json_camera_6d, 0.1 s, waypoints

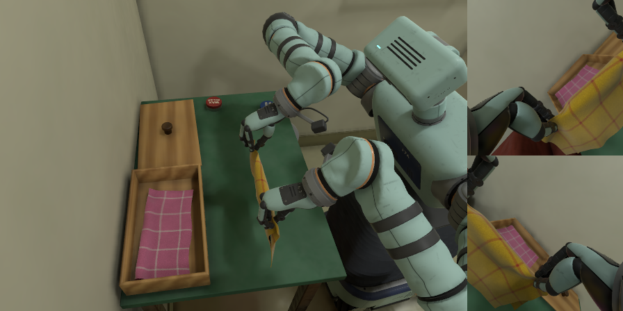R 40 -20 712, -17 67 73, -98 0 -22, 0, tips 11 27 104, 17 38 104, 5 38 105. L 66 120 590, -16 67 73, 98 0 21, 0, tips 13 -26 104, 19 -37 104, 3 -36 104. Base. Camera 723, 0 -66 -75
{"right": {"position": [0.040, -0.020, 0.712], "rotation": [0.143, 0.744, -0.652, -0.976, -0.004, -0.219], "gripper": 0.000, "thumb": [0.011, 0.027, 0.104], "index": [0.017, 0.038, 0.104], "middle": [0.005, 0.038, 0.105]}, "left": {"position": [0.066, 0.120, 0.590], "rotation": [-0.140, -0.743, 0.654, 0.977, 0.005, 0.214], "gripper": 0.000, "thumb": [0.013, -0.026, 0.104], "index": [0.019, -0.037, 0.104], "middle": [0.003, -0.036, 0.104]}, "base": [0.000, 0.000, 0.000]}

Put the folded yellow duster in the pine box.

{"right": {"position": [-0.021, -0.019, 0.713], "rotation": [0.143, 0.742, -0.655, -0.978, 0.004, -0.209], "gripper": 0.000, "thumb": [0.014, 0.045, 0.098], "index": [0.016, 0.027, 0.099], "middle": [0.004, 0.034, 0.102]}, "left": {"position": [0.005, 0.121, 0.590], "rotation": [-0.142, -0.743, 0.654, 0.978, -0.004, 0.207], "gripper": 0.000, "thumb": [0.015, -0.043, 0.099], "index": [0.015, -0.027, 0.099], "middle": [0.004, -0.033, 0.102]}, "base": [0.000, 0.001, 0.001]}
